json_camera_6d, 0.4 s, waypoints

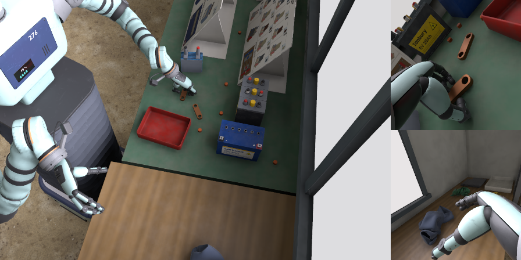R -222 140 840, 78 29 55, 3 86 -50, 81, tips 13 -10 103, 18 89 104, 3 90 105. L -44 -141 1403, -2 49 87, -97 -22 10, 19, tips 13 -17 90, 14 -61 90, 5 -37 60. Base. Camera 1153, 2 -49 -87
{"right": {"position": [-0.222, 0.140, 0.840], "rotation": [0.621, -0.411, -0.668, 0.029, 0.863, -0.504], "gripper": 0.081, "thumb": [0.013, -0.010, 0.103], "index": [0.018, 0.089, 0.104], "middle": [0.003, 0.090, 0.105]}, "left": {"position": [-0.044, -0.141, 1.403], "rotation": [-0.242, 0.845, -0.477, -0.970, -0.219, 0.105], "gripper": 0.019, "thumb": [0.013, -0.017, 0.090], "index": [0.014, -0.061, 0.090], "middle": [0.005, -0.037, 0.060]}, "base": [0.000, 0.000, 0.000]}

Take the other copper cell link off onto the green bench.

{"right": {"position": [-0.222, 0.140, 0.840], "rotation": [0.620, -0.411, -0.668, 0.029, 0.863, -0.504], "gripper": 0.081, "thumb": [0.013, -0.010, 0.103], "index": [0.018, 0.089, 0.104], "middle": [0.003, 0.090, 0.105]}, "left": {"position": [-0.044, -0.146, 1.395], "rotation": [-0.242, 0.845, -0.477, -0.970, -0.219, 0.105], "gripper": 0.016, "thumb": [0.014, -0.018, 0.092], "index": [0.014, -0.062, 0.093], "middle": [0.005, -0.037, 0.057]}, "base": [0.000, 0.000, -0.001]}
